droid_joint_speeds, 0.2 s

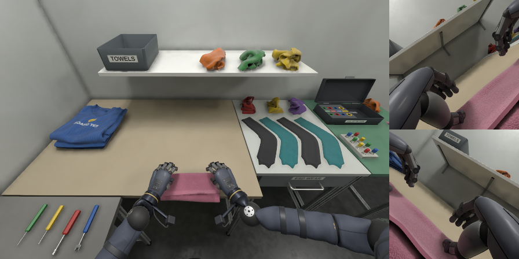R joints 34 47 -87 109 -62 -45 112, 486 -74 40, 63 33 -70, 62 33 71, 34, tips 15 23 124, 21 71 125, 4 72 125, -13 72 122, -28 74 109. L joints -13 18 -23 110 -28 -10 39, 487 95 40, 68 -25 -69, -65 25 -72, 34, tips 15 -23 125, 21 -71 125, 4 -72 125, -12 -72 122, -27 -74 109. Torso joints 727. Base. Head 0 43. Camera 133 0 644, 73 0 -68, 0 -100 0

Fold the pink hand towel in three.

[-0.18, 0.07, -0.03, 0.19, -0.10, -0.15, -0.09, 0.62, 0.000, 0.000, 0.000, 0.000, 0.000, 0.000, 0.000, 0.000, 0.000, 0.000, 0.000, 0.000, 0.000, 0.000, 0.000, -0.32, -0.05, 0.09, 0.19, -0.09, 0.09, -0.06, 0.62, 0.000, 0.000, 0.000, 0.000, 0.000, 0.000, 0.000, 0.000, 0.000, 0.000, 0.000, 0.000, 0.000, 0.000, 0.000, 0.000, 0.000, 0.000, 0.00, 0.00, 0.00]
